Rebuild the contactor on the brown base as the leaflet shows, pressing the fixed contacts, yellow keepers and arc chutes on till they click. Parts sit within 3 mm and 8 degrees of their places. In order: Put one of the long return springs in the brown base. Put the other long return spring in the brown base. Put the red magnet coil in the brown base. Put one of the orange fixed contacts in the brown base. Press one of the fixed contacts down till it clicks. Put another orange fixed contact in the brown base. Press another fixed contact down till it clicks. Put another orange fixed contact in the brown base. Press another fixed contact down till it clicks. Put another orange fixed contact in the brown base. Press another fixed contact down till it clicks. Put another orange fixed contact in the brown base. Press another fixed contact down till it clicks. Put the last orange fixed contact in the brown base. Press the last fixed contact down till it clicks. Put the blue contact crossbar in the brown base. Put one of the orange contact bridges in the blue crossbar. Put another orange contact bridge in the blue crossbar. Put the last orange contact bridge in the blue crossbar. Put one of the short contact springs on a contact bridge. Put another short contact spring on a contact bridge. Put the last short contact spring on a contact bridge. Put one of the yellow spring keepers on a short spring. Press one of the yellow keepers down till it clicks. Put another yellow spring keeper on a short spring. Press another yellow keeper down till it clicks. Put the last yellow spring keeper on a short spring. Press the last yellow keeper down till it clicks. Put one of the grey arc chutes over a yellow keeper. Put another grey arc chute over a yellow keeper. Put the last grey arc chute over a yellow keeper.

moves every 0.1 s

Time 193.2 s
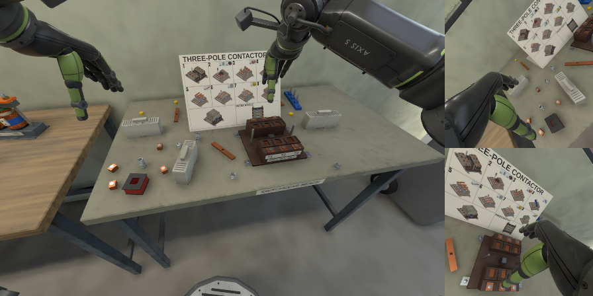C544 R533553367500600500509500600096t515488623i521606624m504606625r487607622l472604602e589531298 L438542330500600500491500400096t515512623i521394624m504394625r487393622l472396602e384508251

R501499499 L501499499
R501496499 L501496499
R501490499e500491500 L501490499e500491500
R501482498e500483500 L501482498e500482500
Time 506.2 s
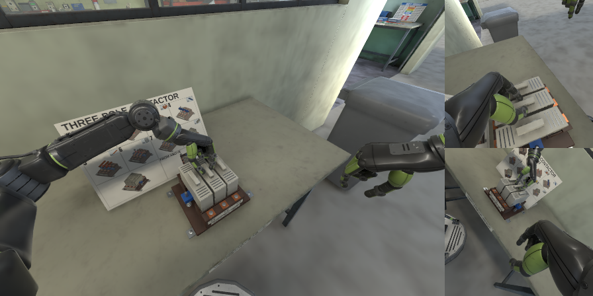C544 R576581302500600500414500551018t515524624i515570625m506544574r490540566l479539560e635551229 L489598329524590462418497442006t517469624i516440625m507455563r490457556l478458551e394572296

L497491496t499506500i499494500m500499504r500504503l501503503
L485484490t498503500m500501504r500501505l501502505
L471477482m499501505r500501504l500501503
L463475477t499500500r500499505l500500502e471484472
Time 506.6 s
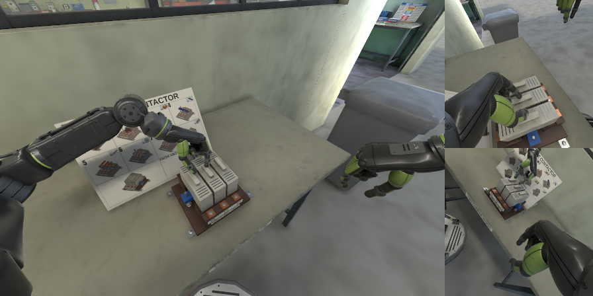C544 R576581302500600500414500551018t515524624i515570625m506544574r490540566l479539560e635551229 L483592325524590463418497442014t515473624i515433625m507456568r490459561l478461555e388569292

L461477476i500499500l500500502e471483468
L464479477m500500502r500500503
L469481480m500500502l501500502
L477486486m500500502r500501501
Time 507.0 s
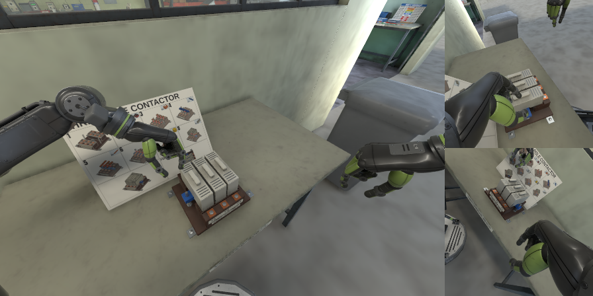C544 R576581302500600500414500551018t515524624i515570625m506544574r490540566l479539560e635551229 L468582316524590463419498442014t515474624i516432625m506456571r490459565l479461558e378562278

L486491491m500500502r500501501l500500502
L493496495m500500502
Lm500500502r500500501l500500501
Lm500500502
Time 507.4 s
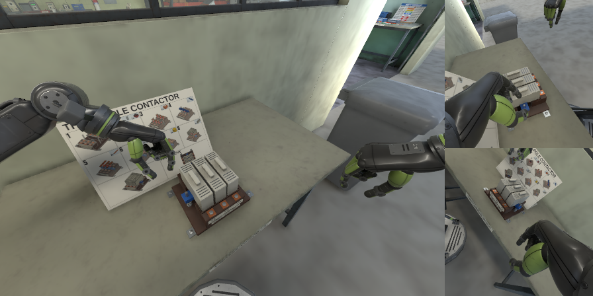C544 R576581302500600500414500551018t515524624i515570625m506544574r490540566l479539560e635551229 L464580314524590463418498442014t515474624i516432625m506456573r490460566l478461559e375561274

hold
hold
hold
hold
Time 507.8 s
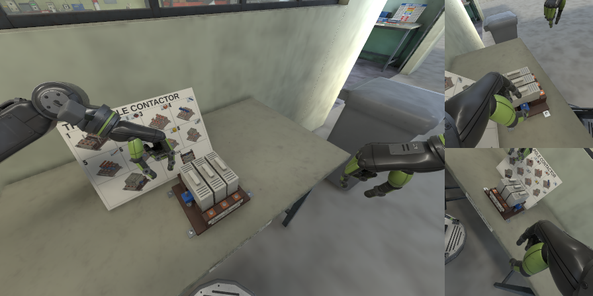C544 R576581302500600500414500551018t515524624i515570625m506544574r490540566l479539560e635551229 L464580314524590462418497442014t515474624i516432625m506456574r490460566l479461559e375561275

hold
hold
hold
hold
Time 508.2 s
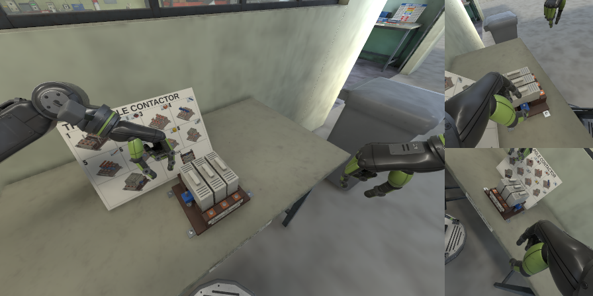C544 R576581302500600500414500551018t515524624i515570625m506544574r490540566l479539560e635551229 L464580314524590462418497442014t515474624i516432625m506456574r490460566l479461559e375561275

done
